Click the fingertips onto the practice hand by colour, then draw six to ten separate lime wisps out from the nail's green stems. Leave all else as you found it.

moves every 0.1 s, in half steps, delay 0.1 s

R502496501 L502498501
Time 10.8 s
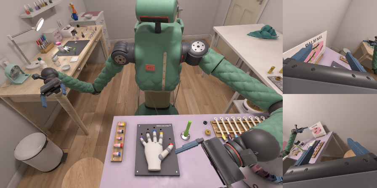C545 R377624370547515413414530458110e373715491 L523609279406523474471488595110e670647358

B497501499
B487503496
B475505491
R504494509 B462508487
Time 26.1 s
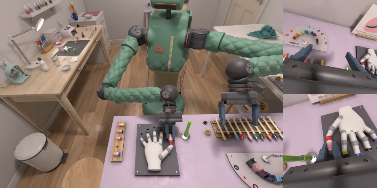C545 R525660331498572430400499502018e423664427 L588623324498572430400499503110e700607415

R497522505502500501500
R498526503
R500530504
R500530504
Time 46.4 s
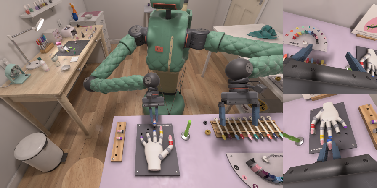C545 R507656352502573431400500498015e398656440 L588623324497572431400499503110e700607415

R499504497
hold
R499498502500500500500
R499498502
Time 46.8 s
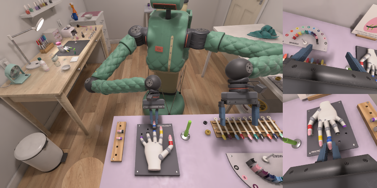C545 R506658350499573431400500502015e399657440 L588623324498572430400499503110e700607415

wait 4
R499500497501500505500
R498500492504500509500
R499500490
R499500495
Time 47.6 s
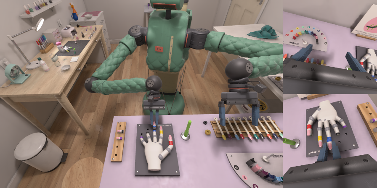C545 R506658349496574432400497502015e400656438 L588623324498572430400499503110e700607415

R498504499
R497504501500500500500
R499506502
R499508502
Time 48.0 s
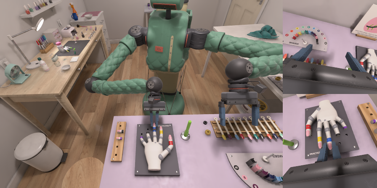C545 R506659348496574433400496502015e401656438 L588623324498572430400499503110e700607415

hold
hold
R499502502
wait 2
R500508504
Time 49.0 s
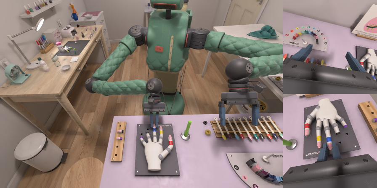C545 R506661348496573432400496502015e400657439 L588622324497572430400499503110e700607415

R499528506
R500528504
hold
R500512504
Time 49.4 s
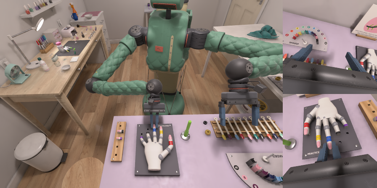C545 R506663348496572431400496502015e400658440 L588623324498572430400499503110e700607415

R498504503506500501500
R499498502
R499494502
R499492502
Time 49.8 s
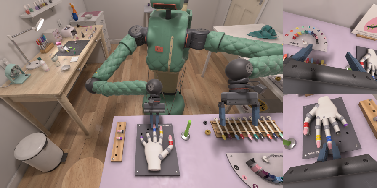C545 R506663348496574433400496502015e400658439 L588623323498572431400499503110e700607415

hold
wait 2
R499492502499500502510
R499492502499500502507
hold
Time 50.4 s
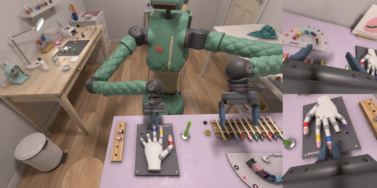C545 R506663348495574433400495502015e401658439 L588622324498572430400499503110e700607415

hold
R498498503
R499490506
R496478507500498500500
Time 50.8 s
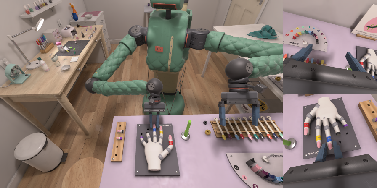C545 R506662349495574433400495502022e401657438 L588623324498572430400499503110e700607415

R485464503499488497500
R469456498499476497503
R458458497501468498500
R456470496501464498500
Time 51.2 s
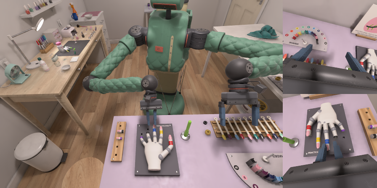C545 R502655348503574433401496491023e396654441 L588623324497572430400499503110e700607415

R457480494501462498500
R459490495501462498500
R459494495501462498500
R458496497501462498500
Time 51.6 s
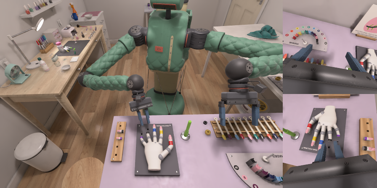C545 R494652347521575437407497465025e386651450 L588623324498572430400499503110e700607415

R460496498501462498500
R460496498498462499500
R460498498498462499500
R459498499501464498500
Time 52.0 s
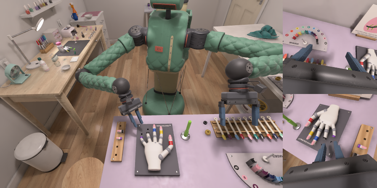C545 R486652346538574445419497441025e379649458 L588623324497572430400499503110e701607415

R457496498501462498500
R457496498501462498500
R457498498501462498500
R459498499501462498500
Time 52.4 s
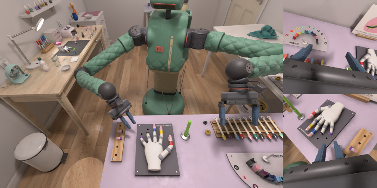C545 R477652345552574458438499421025e375649463 L588623324498572430400499503110e701607415

R458498501500462500500
R458498501500462500500
R455498502501462498500
R453502501499462497500
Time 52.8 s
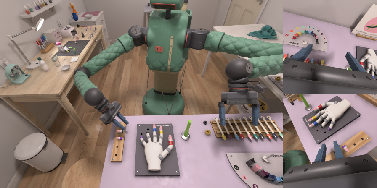C545 R468652345562574474461499408025e374649464 L588623324498572430400499503110e701607416

R453508501499464497500
R456510500501464498500
R465510501502470501500
R474508501500478500500
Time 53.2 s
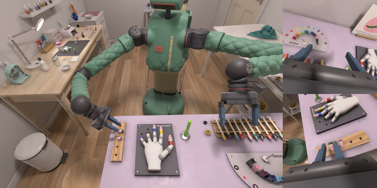C545 R459654344568573491486500401025e376650462 L588623324498572430400499503110e701607416

R483504502500488500500
R489500503
hold
hold
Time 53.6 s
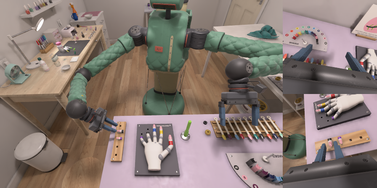C545 R456655344568573496494500400025e377650461 L588623324498572430400499503110e701607416

R499498502
hold
R501500503
R509514501500496500500
R516530500498492499500
R521532500498492499500
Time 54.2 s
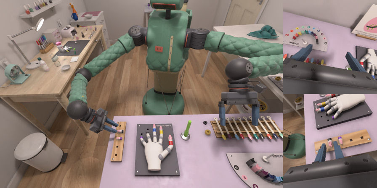C545 R457657344568573497496500400025e377650460 L588622324498572430400499503110e701607416

R517524503
R511512502
R503504502
hold
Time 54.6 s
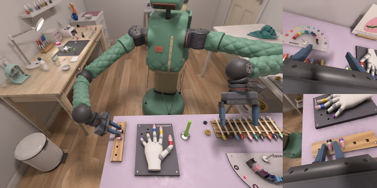C545 R460662344568573499498500400025e379653459 L588623324498572430400499503110e701607416

R498498503500500500475
hold
hold
R499496502
hold
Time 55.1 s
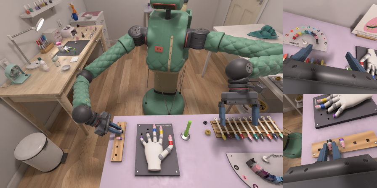C545 R460662344568573499498500400015e379653459 L588623324498572430400499503110e701607416

R499490502
R499484502
R499476502
R501468503500502500500e502484489
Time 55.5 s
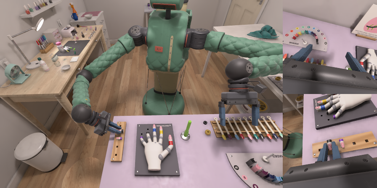C545 R460660344568573499498500400015e379652459 L588623324498572430400499503110e701607416

R502456501500516500500
R506448501500530500500
R513452501500536500500
R521462503498538499500
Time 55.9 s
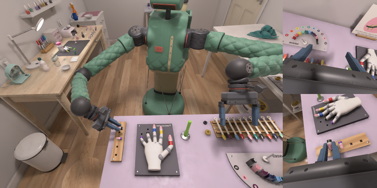C545 R462652344567573489484500401015e377649460 L588623324497572430400499503110e701607416

R529478505498538499500
R534486508498540499500
R540492511500540500500
R540496511500540500500
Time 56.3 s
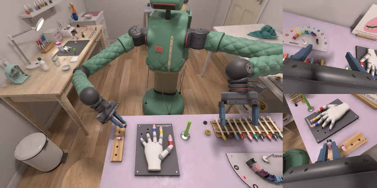C545 R469648345560573469454499411015e373646464 L588623324498572430400499503110e701607416

R542498511501538498500
R544500512499538497500
R541498512498538499500
R540498514500540500500
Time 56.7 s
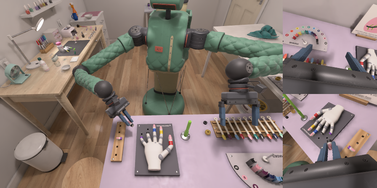C545 R477648346552573455435500424015e373646465 L588623324498572430400499503110e701607416

R540496514500540500500
R540496514500540500500
R539498513500538500500
R540498514500538500500
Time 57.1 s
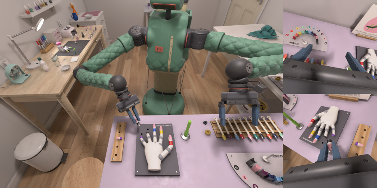C545 R485648349537573442416500446015e375646461 L588623324498572430400499503110e701607415

R540498514500538500500
R538500515500540500500
R537506512500540500500
R531510506500538500500
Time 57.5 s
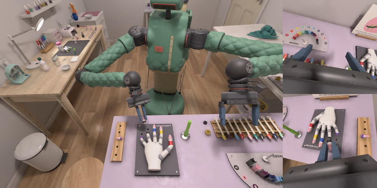C545 R495649351518573434403500474015e383648451 L588623324498572430400499503110e700607415

R521522496500536500500
R509534489500534500500
R503534488500528500500
R499522490500518500500
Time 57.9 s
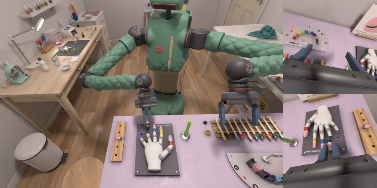C545 R498655350503573432400500496015e390651446 L588623324498572430400499503110e700607415

R497510494499510502500
R497506498
R499502502500500500500
hold
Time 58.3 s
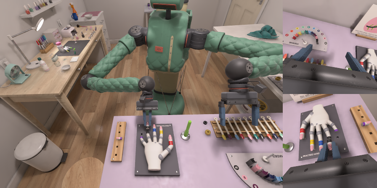C545 R497657348498573432400499502015e392653444 L588623324498572430400499503110e700607415

hold
R500498500
hold
R499496502
hold
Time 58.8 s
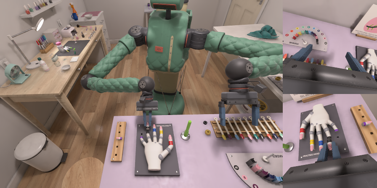C545 R498658348498573432400500502015e393653444 L588623324498572430400499503110e700607415

hold
hold
R499500495
R498502487
R498502487499500497500
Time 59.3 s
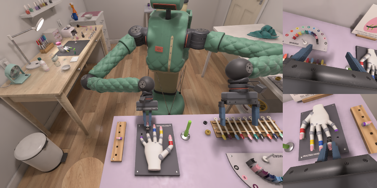C545 R497658348498573432400500502015e393653444 L588623324498572430400499503110e700607415

R500502493
R498502499
R499504502
R499506502
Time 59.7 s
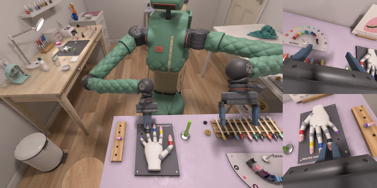C545 R497659346499573432400501502015e393654444 L588623324498572430400499503110e700607415

R499506502
R499504502
hold
hold
